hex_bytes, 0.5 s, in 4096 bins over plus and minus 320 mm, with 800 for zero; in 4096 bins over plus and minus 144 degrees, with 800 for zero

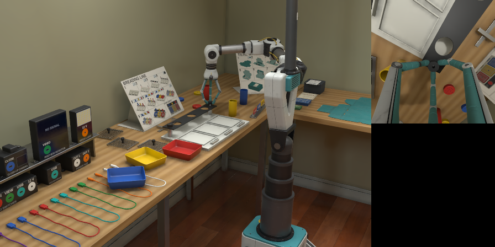R 149 848 2592, 0 100 1, -84 0 54, 25, tips 0 -18 198, 16 11 198, -17 10 198. Base. Camera 1794, 0 35 93, 100 0 0

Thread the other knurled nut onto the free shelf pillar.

7F280F801800800800F09800800800800800800807802800800800800
